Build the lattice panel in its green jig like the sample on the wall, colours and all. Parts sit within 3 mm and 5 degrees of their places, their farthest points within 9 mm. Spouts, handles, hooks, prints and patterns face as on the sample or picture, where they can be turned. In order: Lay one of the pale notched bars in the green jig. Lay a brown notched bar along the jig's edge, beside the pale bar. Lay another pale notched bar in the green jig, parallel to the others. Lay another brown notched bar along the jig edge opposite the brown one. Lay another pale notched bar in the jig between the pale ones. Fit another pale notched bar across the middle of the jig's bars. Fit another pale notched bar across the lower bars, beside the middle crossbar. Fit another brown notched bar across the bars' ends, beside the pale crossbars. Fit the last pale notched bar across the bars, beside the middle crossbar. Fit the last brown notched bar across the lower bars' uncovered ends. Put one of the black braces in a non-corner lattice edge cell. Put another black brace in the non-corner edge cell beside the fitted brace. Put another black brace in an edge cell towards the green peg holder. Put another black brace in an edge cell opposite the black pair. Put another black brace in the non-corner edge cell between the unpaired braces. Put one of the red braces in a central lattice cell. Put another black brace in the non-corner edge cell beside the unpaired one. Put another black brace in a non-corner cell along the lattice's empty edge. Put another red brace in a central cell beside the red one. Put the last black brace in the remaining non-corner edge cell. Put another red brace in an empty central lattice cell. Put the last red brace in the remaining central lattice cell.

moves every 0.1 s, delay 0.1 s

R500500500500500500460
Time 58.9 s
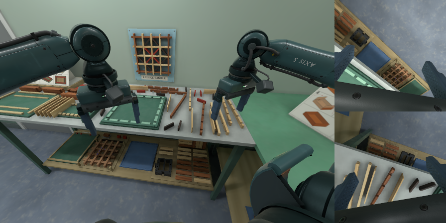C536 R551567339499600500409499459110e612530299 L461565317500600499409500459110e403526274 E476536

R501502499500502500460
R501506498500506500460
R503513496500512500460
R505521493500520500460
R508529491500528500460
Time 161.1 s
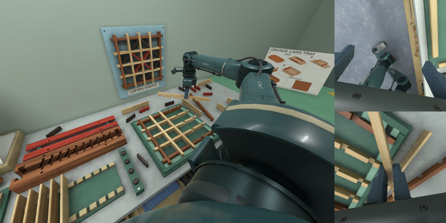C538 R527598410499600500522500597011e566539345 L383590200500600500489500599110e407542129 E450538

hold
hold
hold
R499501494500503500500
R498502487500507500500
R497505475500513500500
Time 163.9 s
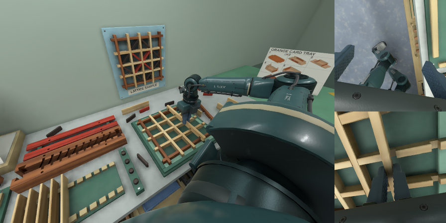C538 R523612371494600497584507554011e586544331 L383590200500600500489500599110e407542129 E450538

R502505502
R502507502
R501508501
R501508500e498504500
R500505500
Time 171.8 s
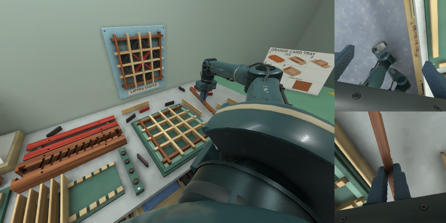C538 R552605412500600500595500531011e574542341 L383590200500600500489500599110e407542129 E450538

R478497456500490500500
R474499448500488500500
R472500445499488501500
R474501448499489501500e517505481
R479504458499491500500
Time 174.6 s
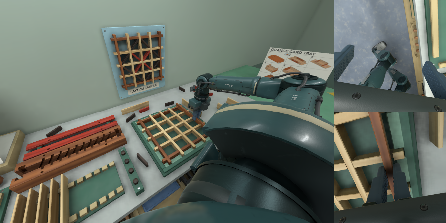C538 R537614381494600496584507554011e589544328 L383590200500600500489500599110e407542129 E450538

hold
R501502501
R503502502
R504502503
R505502503
R505502503
R504502503
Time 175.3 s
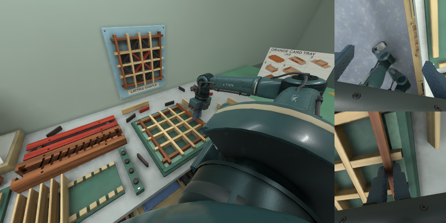C538 R538614381493600496583508554011e589544327 L383590200500600500489500599110e407542129 E450538

R504503503
R502505501
R500507500501500498500
R499509499502500497500
R498508499502500496500
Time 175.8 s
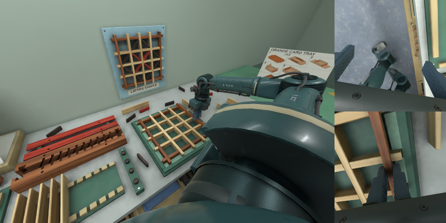C538 R538615381494600497584506554011e589543328 L383590200500600500489500599110e407542129 E450538

R499509499502500496500
R499508500502500497500
R499506500501500498500
hold
hold
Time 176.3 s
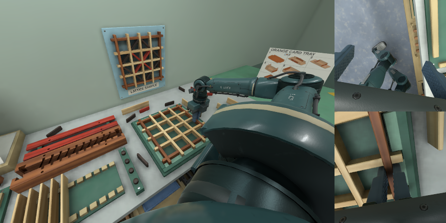C538 R538617381500600500584500555011e588543329 L383590200500600500489500599110e407542130 E450538

R499503500500500500514
R500501500
hold
R500498500
R500494500
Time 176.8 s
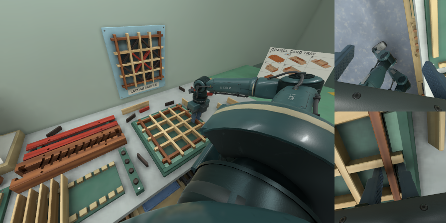C538 R538617381500600500584500555025e588543328 L383590200500600500489500599110e407542129 E450538

R501488500
R504481499500503500500e505503493
R510478497500506500500e509505489
R522483492500514500500
R537491487500522500500
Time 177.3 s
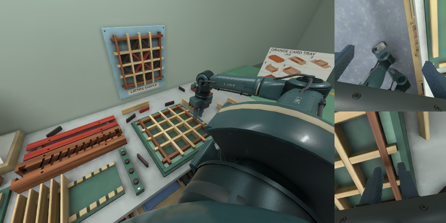C538 R541609380500600500587500549025e591544326 L383590200500600500489500599110e407542129 E450538

R551497483500530500500
R559500480500535500500e525505455
R557501480499535500500e521504457
R549503483499530500500e515503464
R535509488500521499500e509502475
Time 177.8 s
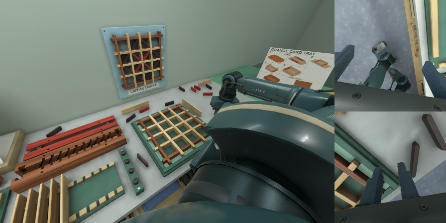C538 R567608371500600500600500496025e602546306 L383590200500600500489500599110e407542129 E450538

R521514493500513499500e504503487
R509516497
R503513499500502500500
R500507500
hold
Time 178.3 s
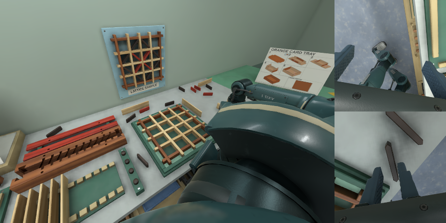C538 R576615368500600501598500479025e605547299 L383590200500600500489500599110e407542129 E450538

hold
hold
R501505501
R502510501
R502514501
R502515500
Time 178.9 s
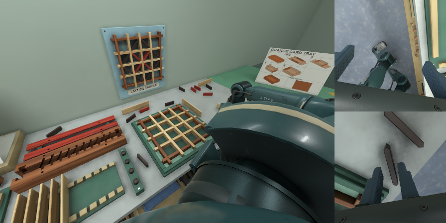C538 R576617368501600501598500479025e605547300 L383590200500600500489500599110e407542129 E450538

R501511500
R500506500500500500475
hold
hold
hold
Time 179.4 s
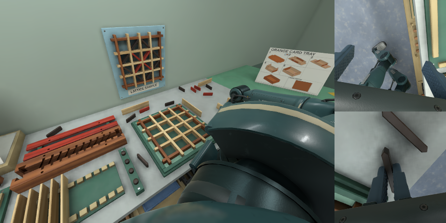C538 R577621368501600501598500479009e604548301 L383590200500600500489500599110e407542129 E450538

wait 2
R500499500
R500495500
R501488500e501500497
R501477500e501499497
R499469500e501498497
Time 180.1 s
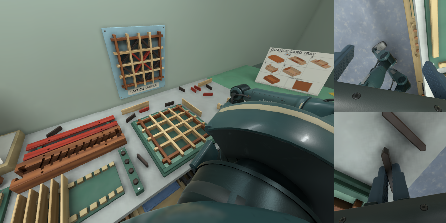C538 R577619368501600501598500479009e604547300 L383590200500600500489500599110e407542129 E450538

R493470497e501498497
R485476494
R470485489
R456493485
R444498480e495501515
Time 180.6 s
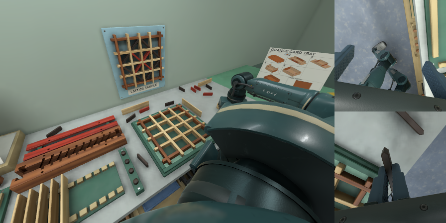C538 R570606366500600501598500479009e605546299 L383590200500600500489500599110e407542129 E450538

R437500478e491501524
R436500477e488501529
R440500477
R451502482
R464506486
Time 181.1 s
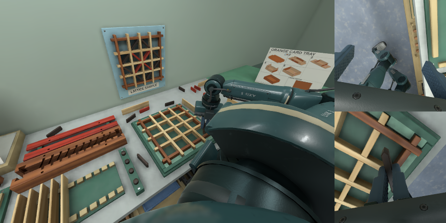C538 R539606355501600501598499479009e600546311 L383590200500600500489500599110e407542129 E450538

R479509493
R490510497499499501500
R498507499
R500502500500500500500
hold
